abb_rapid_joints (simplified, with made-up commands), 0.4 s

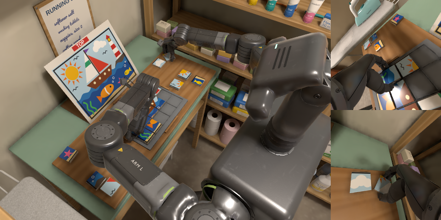R joints 68 47 -75 57 51 -52 47, 634 -453 35, 0 0 -100, 90 -44 0, 51, tips 15 13 125, 24 79 126, 6 79 126, -10 41 66, -21 39 60. L joints 83 -1 -102 72 81 -105 170, 446 -2 49, 1 -13 -99, 11 -99 13, 51, tips 15 -13 124, 24 -79 126, 6 -79 126, -10 -42 56, -22 -42 51. Torso joints 346. Base. Camera 17 349 911, 37 -47 -80, -78 -63 1
T_ROB_R: MoveAbsJ [67.7,46.7,-74.9,57.2,51.3,-51.7,46.9], v10, fine, tool0;
T_ROB_R: g_MoveTo 50.7;
T_ROB_R: Set_thumb [15.2,13.0,124.7];
T_ROB_R: Set_index [23.9,79.0,125.7];
T_ROB_R: Set_middle [6.5,78.6,125.6];
T_ROB_R: Set_ring [-9.7,40.6,65.6];
T_ROB_R: Set_little [-21.4,39.0,59.6];
T_ROB_L: MoveAbsJ [83.0,-0.9,-101.8,71.6,81.3,-105.3,169.9], v10, fine, tool0;
T_ROB_L: g_MoveTo 51.1;
T_ROB_L: Set_thumb [15.0,-13.0,124.4];
T_ROB_L: Set_index [23.7,-79.1,125.6];
T_ROB_L: Set_middle [6.0,-79.1,125.7];
T_ROB_L: Set_ring [-9.7,-42.0,56.0];
T_ROB_L: Set_little [-22.0,-41.6,50.6];
Set_torso [345.9];
Set_base [0.0,0.0,0.0];

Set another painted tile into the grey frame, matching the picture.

T_ROB_R: MoveAbsJ [68.5,47.5,-74.5,58.8,51.4,-53.3,46.9], v30, fine, tool0;
T_ROB_R: g_MoveTo 34.4;
T_ROB_R: Set_thumb [15.1,19.7,123.8];
T_ROB_R: Set_index [23.0,75.1,124.8];
T_ROB_R: Set_middle [6.5,74.3,124.8];
T_ROB_R: Set_ring [-9.7,40.6,65.2];
T_ROB_R: Set_little [-21.4,39.5,59.1];
T_ROB_L: MoveAbsJ [85.2,0.5,-101.8,74.2,83.4,-105.9,170.5], v50, fine, tool0;
T_ROB_L: g_MoveTo 59.8;
T_ROB_L: Set_thumb [15.0,-9.0,124.4];
T_ROB_L: Set_index [23.8,-83.7,125.7];
T_ROB_L: Set_middle [6.0,-84.7,125.7];
T_ROB_L: Set_ring [-9.7,-41.0,60.0];
T_ROB_L: Set_little [-22.0,-40.6,53.6];
Set_base [-0.1,-0.1,0.0];
